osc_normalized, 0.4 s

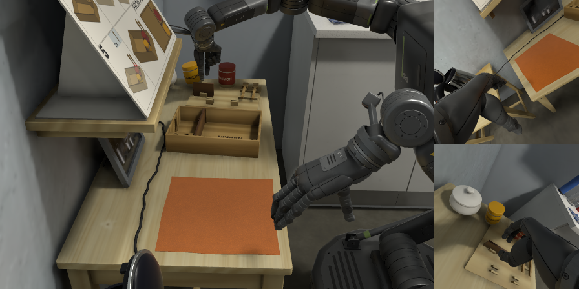R 636 -317 90, 0 0 -100, -12 -99 0, 26, tips 15 27 124, 23 68 125, 7 67 125, -10 40 66, -22 40 59. L 402 432 158, 0 0 -100, -100 0 0, 96, tips 15 12 123, 21 -106 124, 4 -106 125, -13 -107 122, -28 -104 102. Base. Camera 542 985 641, 3 -85 -53, -100 -4 0

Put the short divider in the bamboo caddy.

[0.001, -0.004, -0.187, 0.000, 0.000, 0.000, 0.70, 0.001, 0.019, 0.002, 0.000, -0.026, 0.000, 0.000, -0.034, 0.000, 0.000, -0.001, 0.000, 0.000, 0.000, 0.000, 0.000, 0.000, 0.000, 0.000, 0.000, 0.000, -1.00, 0.000, 0.000, 0.000, 0.000, 0.000, 0.000, 0.000, 0.000, 0.000, 0.000, 0.000, 0.000, 0.000, 0.000, 0.000, 0.000, 0.000, 0.000]
